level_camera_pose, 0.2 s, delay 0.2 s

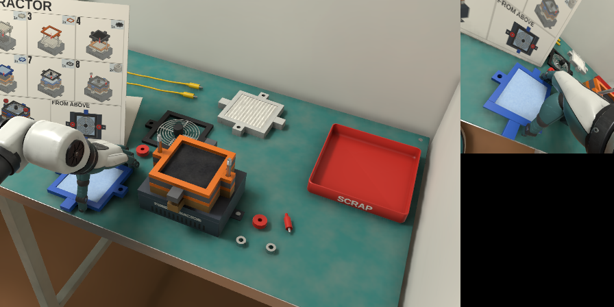R -216 724 664, 0 100 1, 40 -1 92, 96, tips 15 -17 120, 21 113 119, 4 113 121, -12 113 118, -28 108 100. Base. Camera 733, 4 69 73, 100 -6 0
R446681416500600501540499592096t500500500i500500500m500500500r500500500l500500500 B500500500

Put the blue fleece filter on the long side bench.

R446682416499600501540500592096t502492495i500508494m500508495r500507495l500508494
